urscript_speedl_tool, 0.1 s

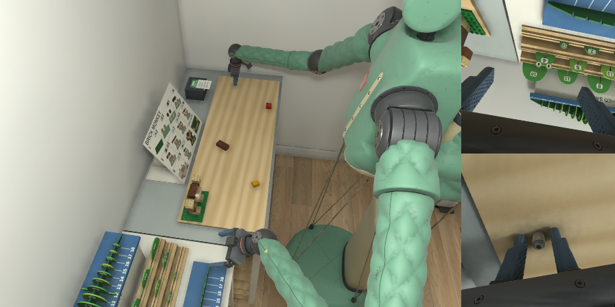R 20 1321 1683, 0 100 0, -13 0 -99, 32. L -55 1161 527, -74 64 18, -24 0 -97, 110. Base. Camera 2112, -1 77 64, 100 1 0

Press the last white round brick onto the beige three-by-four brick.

speedl(in_tool([0.000, 0.000, 0.000, 0.00, 0.00, 0.00]), a=5) # right
rq_move(182) # right
speedl(in_tool([0.000, 0.000, 0.000, 0.00, 0.00, 0.00]), a=5) # left
rq_move(0) # left
set_base([0.000, 0.000, 0.00])
